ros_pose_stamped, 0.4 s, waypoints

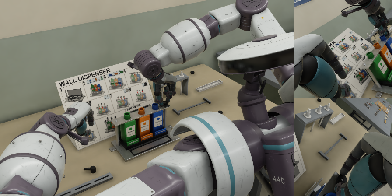R 626 21 958, 1 -1 -100, 30 -95 1, 8, tips 22 39 153, 24 79 155, 9 56 79. L 515 388 1013, 40 -30 -87, -68 54 -50, 4, tips 21 -41 153, 24 -76 155, 8 -54 93. Base. Camera -383 575 1671, 77 -36 -52, -43 -90 -2
right_pose: {position: {x: 0.6256, y: 0.0209, z: 0.9577}, orientation: {x: 0.989, y: 0.151, z: 0.002, w: 0.005}}
right_gripper: {position: 0.0082}
right_thumb: {thumb_x: 0.0217, thumb_y: 0.0389, thumb_z: 0.1528}
right_index: {index_x: 0.0237, index_y: 0.0789, index_z: 0.1553}
right_middle: {middle_x: 0.0087, middle_y: 0.0559, middle_z: 0.0789}
left_pose: {position: {x: 0.5151, y: 0.3881, z: 1.0133}, orientation: {x: -0.423, y: 0.869, z: -0.229, w: 0.117}}
left_gripper: {position: 0.0042}
left_thumb: {thumb_x: 0.0211, thumb_y: -0.0406, thumb_z: 0.1530}
left_index: {index_x: 0.0235, index_y: -0.0762, index_z: 0.1554}
left_middle: {middle_x: 0.0080, middle_y: -0.0543, middle_z: 0.0926}
base: {forward: 0.0000, left: 0.0000, turn_left: 0.000}

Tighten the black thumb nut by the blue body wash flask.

right_pose: {position: {x: 0.6264, y: 0.0206, z: 0.9580}, orientation: {x: 0.988, y: 0.153, z: -0.002, w: 0.006}}
right_gripper: {position: 0.0000}
right_thumb: {thumb_x: 0.0226, thumb_y: 0.0473, thumb_z: 0.1506}
right_index: {index_x: 0.0256, index_y: 0.0643, index_z: 0.1511}
right_middle: {middle_x: 0.0087, middle_y: 0.0551, middle_z: 0.0795}
left_pose: {position: {x: 0.5149, y: 0.3891, z: 1.0132}, orientation: {x: -0.424, y: 0.867, z: -0.233, w: 0.118}}
left_thumb: {thumb_x: 0.0213, thumb_y: -0.0411, thumb_z: 0.1530}
left_index: {index_x: 0.0234, index_y: -0.0760, index_z: 0.1553}
left_middle: {middle_x: 0.0080, middle_y: -0.0543, middle_z: 0.0927}
base: {forward: -0.0002, left: 0.0004, turn_left: 0.000}
